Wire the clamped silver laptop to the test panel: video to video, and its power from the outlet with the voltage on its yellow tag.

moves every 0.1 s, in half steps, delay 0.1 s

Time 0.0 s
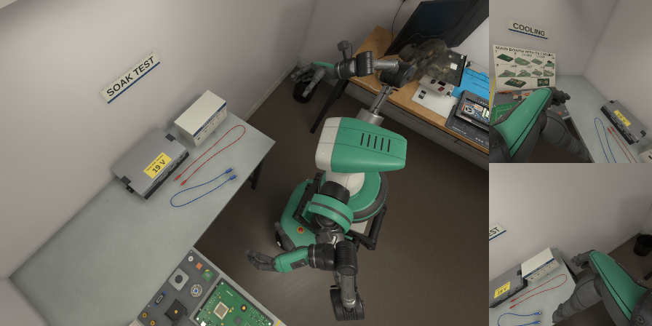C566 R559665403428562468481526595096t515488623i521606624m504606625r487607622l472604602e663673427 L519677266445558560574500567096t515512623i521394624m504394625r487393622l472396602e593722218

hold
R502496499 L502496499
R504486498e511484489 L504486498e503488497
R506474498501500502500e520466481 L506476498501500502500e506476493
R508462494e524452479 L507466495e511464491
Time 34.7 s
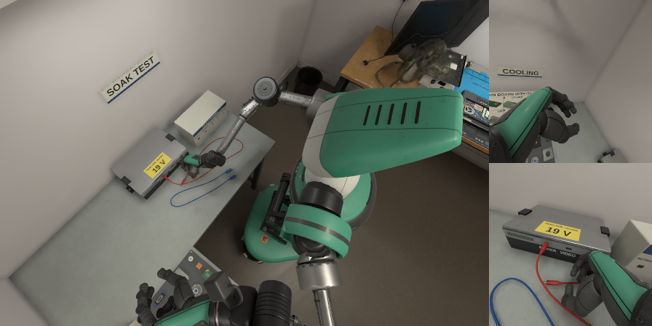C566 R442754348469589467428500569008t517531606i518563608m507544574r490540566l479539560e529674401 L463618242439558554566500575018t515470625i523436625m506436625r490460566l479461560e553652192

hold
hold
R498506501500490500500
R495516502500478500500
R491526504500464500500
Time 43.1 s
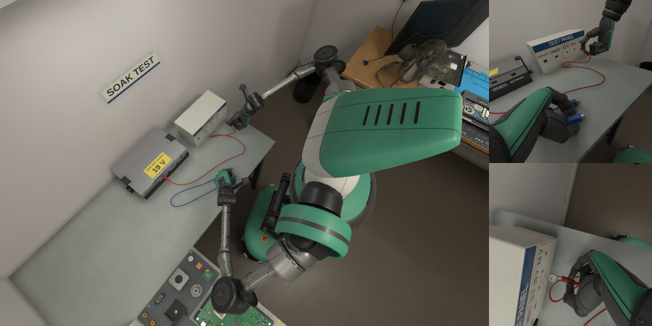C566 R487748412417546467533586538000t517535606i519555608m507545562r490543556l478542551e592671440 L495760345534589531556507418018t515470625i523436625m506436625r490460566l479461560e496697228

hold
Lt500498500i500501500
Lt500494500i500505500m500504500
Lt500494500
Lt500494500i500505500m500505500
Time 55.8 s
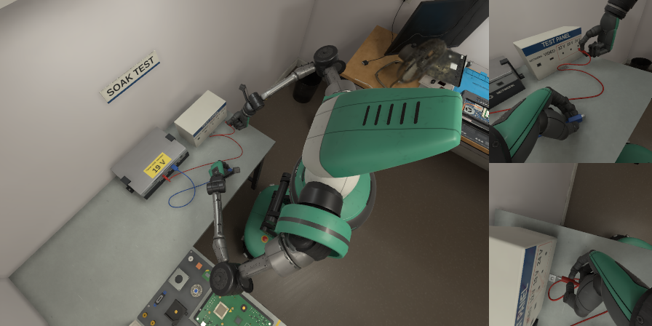C566 R487748412417546467533586538000t517535606i519555608m507545562r490543556l478542551e592671440 L490760354539589523549500413008t515466625i524443626m507443626r490460566l479461559e494703239

Lt503475490i498509496m499508495
Lt502484495i499506498m499506498r500500497
Lt501485495m500506497r500500497l501499498
Lt501485495i498508497l501499498
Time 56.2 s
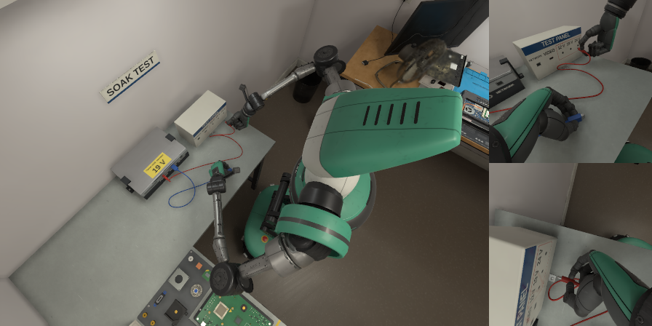C566 R487748412417546467533586538000t517535606i519555608m507545562r490543556l478542551e592671440 L490760354540589522549500413006t515463624i524443625m506443625r490460563l479461557e494703239

Lt502482493i498510496m499508496r500500497l501499498
L501498502t501486495i498508497m499507497r500500497l500500498
L500492500l500500498
L500484500498500501500r500499497l500500498
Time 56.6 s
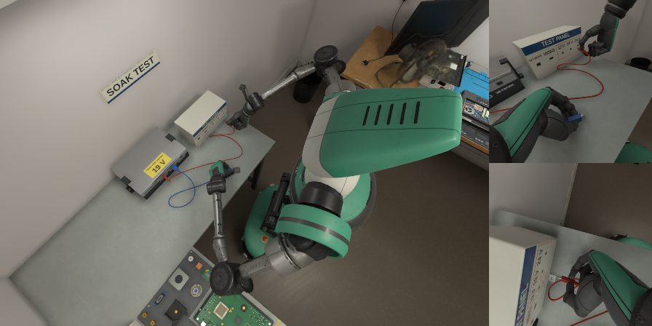C566 R487748412417546467533586538000t517535606i519555608m507545562r490543556l478542551e592671440 L490760354540589522549500413006t515463624i523443625m506443625r491460559l479460554e494703239

L500474504495494498500l500499498
L496468511490484493500
L493468518485472487500r499499499
L488472527478464481500
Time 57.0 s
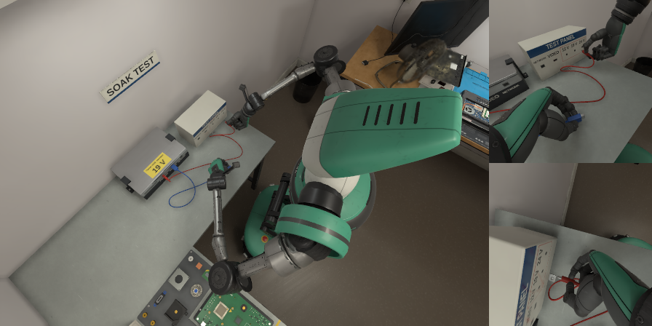C566 R487748412417546467533586538000t517535606i519555608m507545562r490543556l478542551e592671440 L490755355540589521554495416006t515463624i523443625m506443625r491459557l479459552e493702240

L486480533474456476500t502485495r499499499l500499499e481500556
L484486533474450472500r500498499
L482490534476448471500
L482490532479448468500t502482493i499509496m499508496
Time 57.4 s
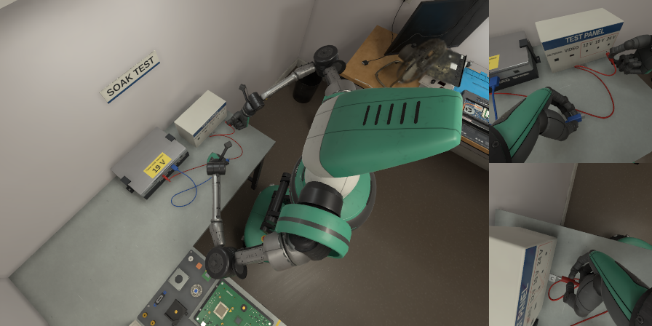C566 R487748412417546468533586538000t517535606i519555608m507545562r490543556l478542551e592671440 L487751361549585520574471440006t515463624i523443625m506443625r490458556l478458551e490703251

L483492531483448466500t502485495i499508497m500507497
L483494531486448464500
L485494531490450463500
L484496529492450462500t502482493i498509497m499508496
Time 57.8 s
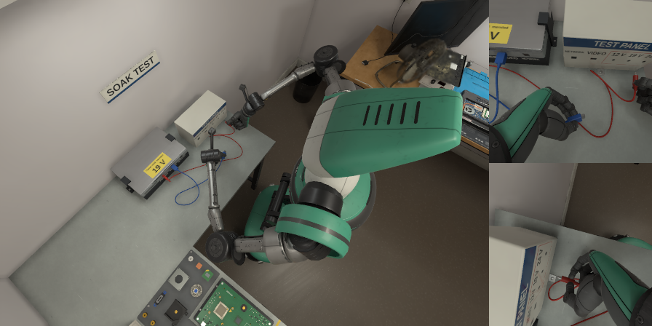C566 R487748412417546468533586538000t517535606i519555608m507545562r490543556l478542551e592671440 L483748370561572533579442481006t515463624i524443625m507442625r490457556l478458551e489704263

L484498529496448462500t502480492i498510496m499510495e505506531
L484500529501448462500t502483494i498509497m499509496e508508523
L484500529505448463500t502481492i498510496e513514514
L488502527509448461500t502483494i498509497
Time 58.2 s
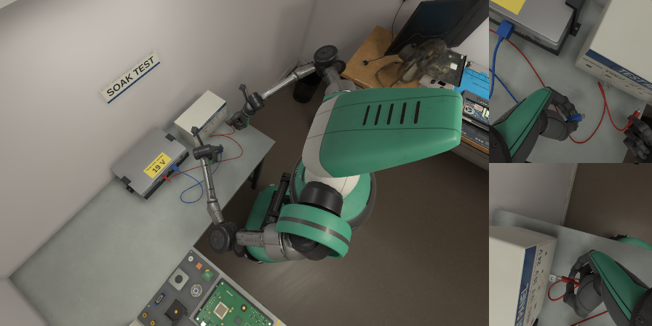C566 R487748412417546467533586538000t517535606i519555608m507545562r490543556l478542551e592671440 L480747377563555556561421509005t515463624i523443625m507443625r490457556l478458551e491706270

L488504527512448464500t502481492i498510496
L489502529517450464500t502480492i498511496m499510495
L489504529520448467500t502483494i499510497m499509496
L491506528522448471500t501487496i499508498m499507497
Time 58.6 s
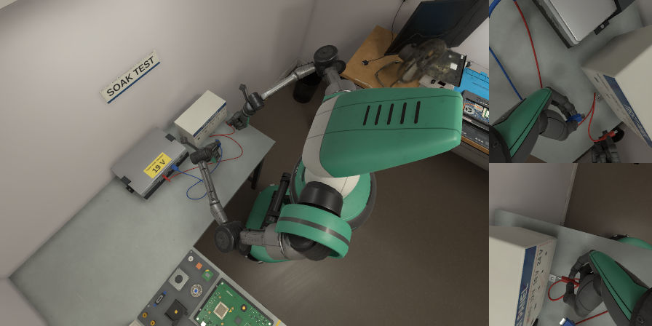C566 R487748412417546467533586538000t517535606i519555608m507545562r490543556l478542551e592671440 L476747384548532582530407518005t515463624i523443625m506443625r490457556l478458551e495711272

L494506525522454475500t501484494i499509496m500508496
L495504522521462478500t501486495i499507497m500507497
L497502517515472485500
L498502510509482491500
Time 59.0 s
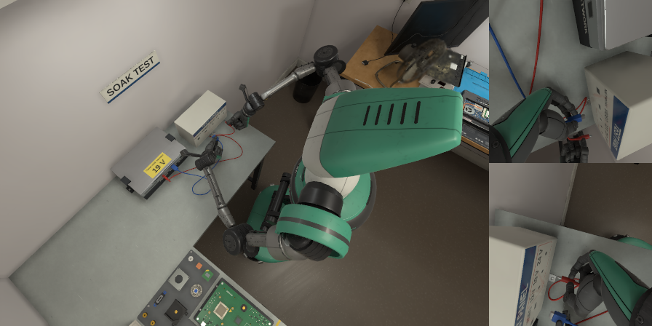C566 R487748412417546467533586538000t517535606i519555608m507545562r490543556l478542551e592671440 L474748390523511597507401510006t515463624i524443625m507443625r490457556l478458551e502718271

L500500504505490496500
hold
hold
L500500500
L498500501
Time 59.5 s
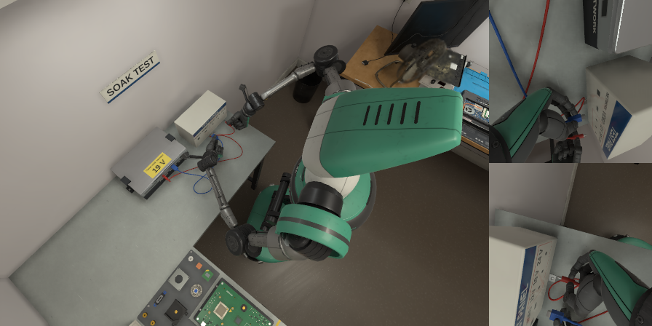C566 R487748412417546467533586538000t517535606i519555608m507545562r490543556l478542551e592671440 L473748391517508598504400507006t515463624i524443625m507442625r490457556l478458551e505720270

L494500505503500497500
L487502510504502494500
L478506514502502490500t502485495i498508498
L471506519502500490500
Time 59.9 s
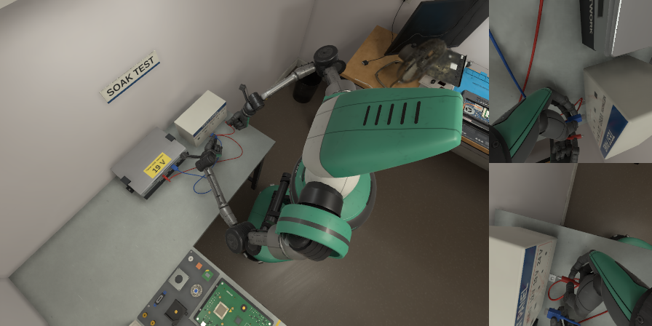C566 R487748412417546468533586538000t517535606i519555608m507545562r490543556l478542551e592671440 L471748393518506598501400506006t515463624i524443625m507442625r490457556l478458551e505720272

L475502518502500495500
L482500513
L488500508
L494500505
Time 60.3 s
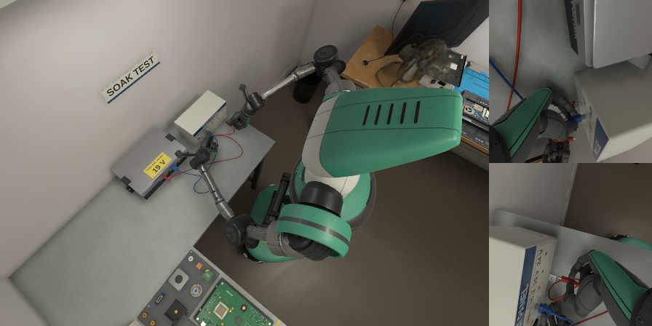C566 R487748412417546467533586538000t517535606i519555608m507545562r490543556l478542551e592671440 L467749396519504598497400505006t515463624i523443626m506443625r490457556l478458551e503717278

L495498502
Lt502483494i499509497m499508497
Lt503481493i499510496m499509496
Lt503479492i498511496m499510496
